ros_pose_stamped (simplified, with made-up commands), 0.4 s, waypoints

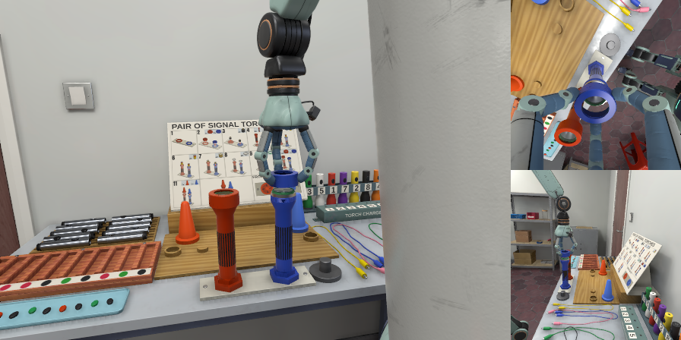R 362 -2 226, 1 0 -100, -96 27 -1, 52, tips 0 -35 146, 29 16 146, -29 17 146. Base. Camera -134 303 351, 88 -43 -19, -45 -89 -3
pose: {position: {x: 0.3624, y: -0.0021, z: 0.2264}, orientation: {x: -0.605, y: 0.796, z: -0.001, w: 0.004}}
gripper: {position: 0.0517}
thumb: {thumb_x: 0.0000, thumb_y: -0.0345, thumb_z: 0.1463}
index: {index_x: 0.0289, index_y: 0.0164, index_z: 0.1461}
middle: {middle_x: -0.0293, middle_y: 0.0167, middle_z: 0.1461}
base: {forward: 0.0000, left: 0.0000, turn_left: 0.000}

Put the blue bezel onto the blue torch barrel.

pose: {position: {x: 0.3633, y: -0.0003, z: 0.2204}, orientation: {x: -0.604, y: 0.797, z: -0.001, w: 0.003}}
gripper: {position: 0.0373}
thumb: {thumb_x: 0.0000, thumb_y: -0.0214, thumb_z: 0.1425}
index: {index_x: 0.0117, index_y: 0.0070, index_z: 0.1397}
middle: {middle_x: -0.0113, middle_y: 0.0071, middle_z: 0.1395}
base: {forward: 0.0001, left: 0.0000, turn_left: 0.000}
